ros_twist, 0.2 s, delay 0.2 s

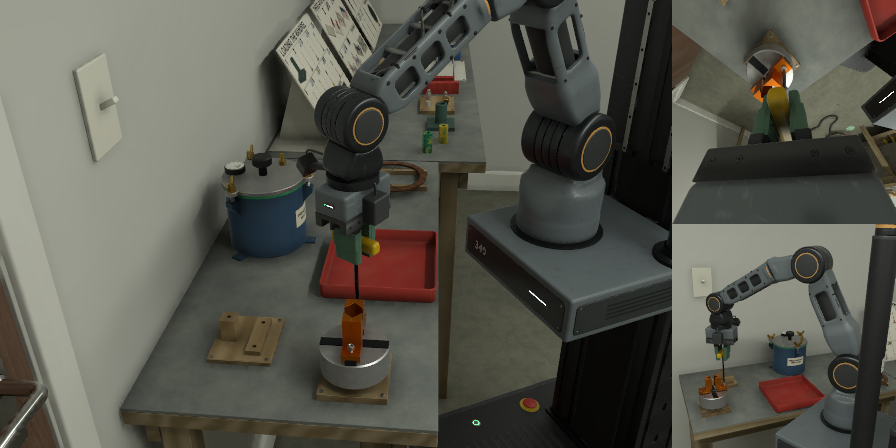R 488 107 199, 0 0 -100, -88 -48 0, 15. Base. Camera 783 845 679, -30 -82 -48, -93 36 -4

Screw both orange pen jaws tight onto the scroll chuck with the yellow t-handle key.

twist: {linear: {x: 0.002, y: 0.001, z: -0.017}, angular: {x: 0.00, y: 0.00, z: 0.68}}
gripper: {position: 0.000}
cmd_vel: {linear: {x: 0.000, y: 0.000}, angular: {z: 0.00}}
